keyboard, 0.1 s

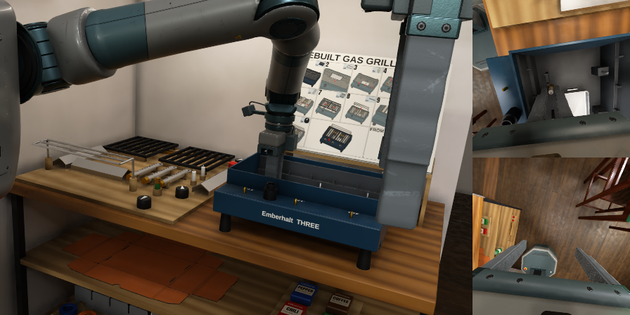R 133 106 350, 0 100 0, -30 0 -96, 128. L 114 394 1069, -1 100 0, 41 0 91, 20. Base. Camera 468, 2 27 96, 100 -8 0

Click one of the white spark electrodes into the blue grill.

L> z5
